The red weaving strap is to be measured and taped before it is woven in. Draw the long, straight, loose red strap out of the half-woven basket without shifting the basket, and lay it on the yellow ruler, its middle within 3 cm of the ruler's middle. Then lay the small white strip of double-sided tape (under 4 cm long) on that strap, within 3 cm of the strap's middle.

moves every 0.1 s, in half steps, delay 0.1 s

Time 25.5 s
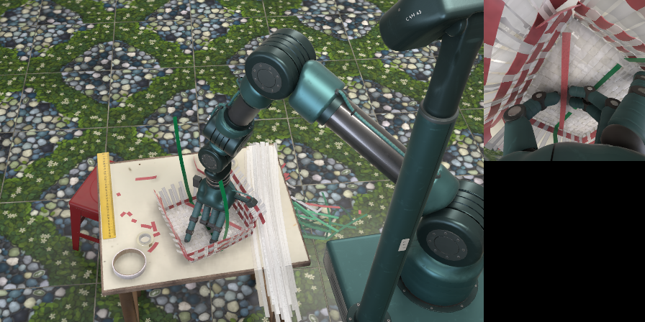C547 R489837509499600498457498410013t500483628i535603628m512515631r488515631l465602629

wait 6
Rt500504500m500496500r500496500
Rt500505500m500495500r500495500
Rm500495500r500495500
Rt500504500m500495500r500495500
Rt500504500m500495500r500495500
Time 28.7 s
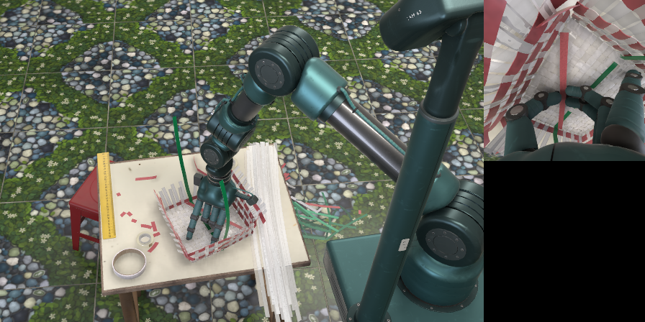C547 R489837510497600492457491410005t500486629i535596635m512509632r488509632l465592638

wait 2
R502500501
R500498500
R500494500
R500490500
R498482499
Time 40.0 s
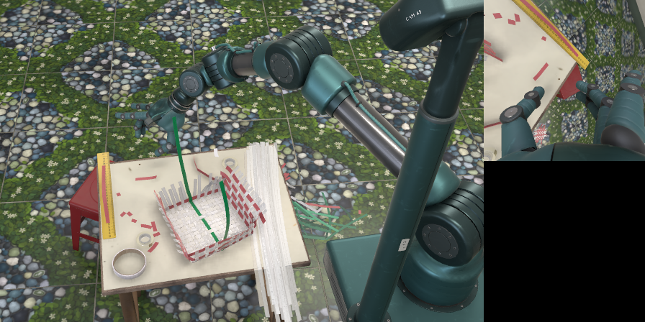C547 R443809556443582497435457562051t500457645i535598633m512525647r488526647l465603629

R550508531473530513500t500512500m500496500r500495500
R550508531471530512500t500512500
R551512529471528512500t500513500
R553516530470526510500t500504499m500498499r500499499
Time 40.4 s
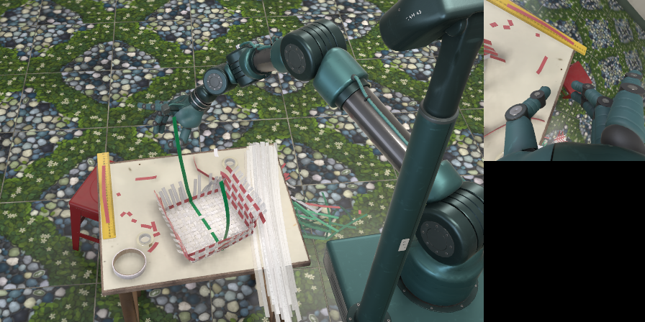C547 R452811561435576495453465581033t500468645i535598633m512519647r488519647l465603629

R555520529468524509500t500504499i500503497m500496499r500497499l500498501
R556524527465520506500t500503500i500505496m500499500r500500499l500499500
R559532524462516504500t500506500m500501500r500501500l500501499
R558534523461514502500
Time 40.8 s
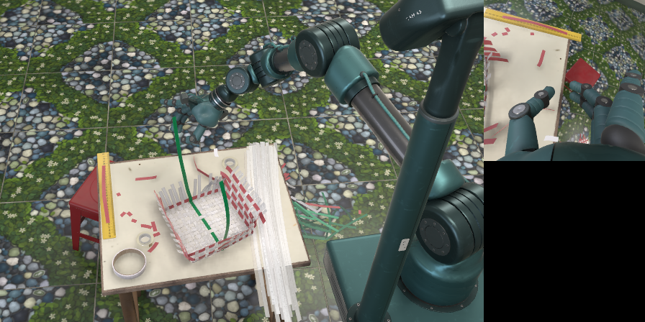C547 R463814567430571491469482593024t500474644i535598634m512516646r488517646l465601630

R559538524461514502500t500502499m500499500r500499500l500501500
R558536523461514502500t500504498i500499501m500496499r500496499l500495504
R560536522460514503500t500501500i500501499m500500501r500501500l500499501
R555534520462512502500t500501500m500502500l500501499
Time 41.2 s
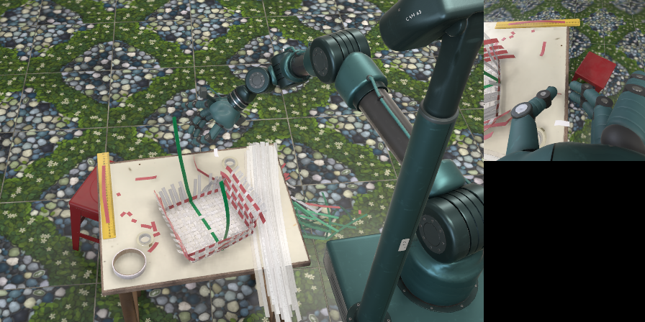C547 R474821571428566480478506597020t500478644i535601631m512516646r488516646l465602630

R550532520464512503500i500502498r500502501
R539526516471510502500
R532520511478508502500
R517510505i500503497
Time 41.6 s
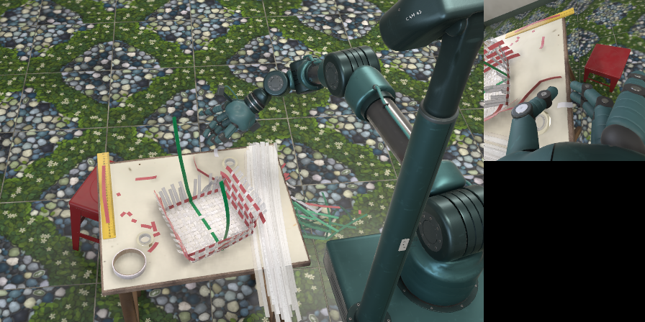C547 R483826574425560472485527595020t500479644i535601631m512518646r488518646l465601631

hold
hold
hold
R499508504
R499518504
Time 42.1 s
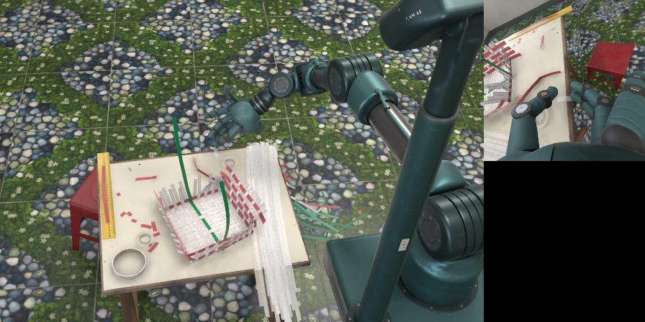C547 R486828575424557469487533593020t500479644i535601631m512518646r488518647l465601631

R499530502
R500532500
R501530498
R501524496
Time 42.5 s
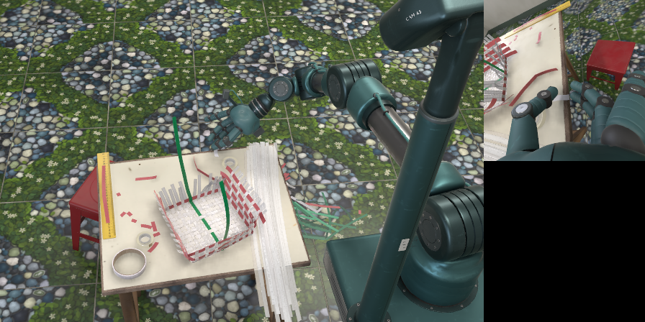C547 R486833575424557469487533593020t500479644i535601631m512518646r488518647l465601631

R500514494
R502506490501498498500
R502500490
R501498492504496501500
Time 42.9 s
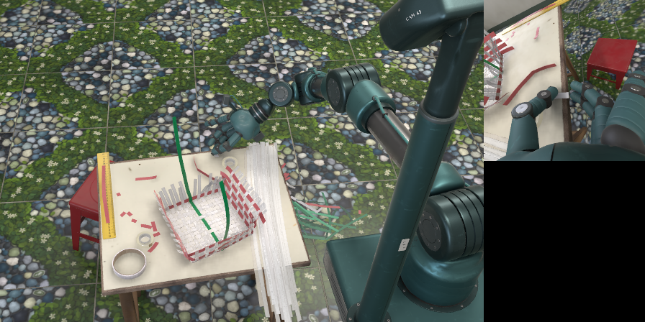C547 R486836575424557469487533593020t500479644i535601631m512518646r488518647l465601631

R502496494511492504500
R504494495519486507500
R504494495522482509500
R504496495522482509500i500502498m500499501r500498500
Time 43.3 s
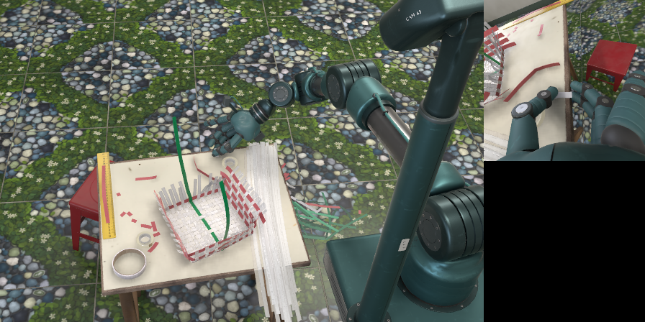C547 R487835573424558469483529594020t500479644i535601631m512518646r488518647l465601631

R503496499519486507500m500501500r500499499
R502496501515490506500t500503500i500501499m500498500r500496499l500501499
R500498504t500506498i500497502m500496498r500494498l500497503
R498498506504498501500t500504499i500495504m500497499r500496499l500494505
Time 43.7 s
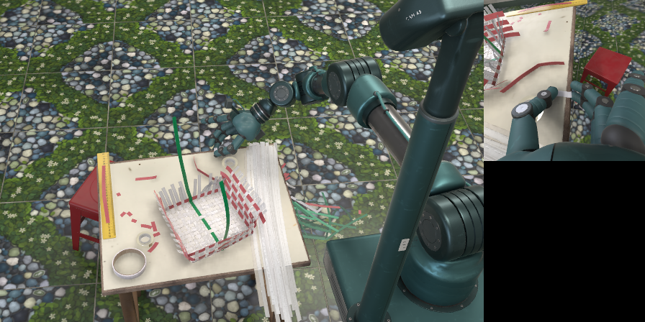C547 R487835573425558469471513595020t500480644i535600632m512518646r488517646l465601631

R498500506t500504499i500495504m500496499r500495499l500493505
R498500506t500502500i500497502m500499500r500498500l500494505
R498502506t500503500i500498501m500498500r500497500l500495504
R499502508t500503500i500499501m500498500l500494504
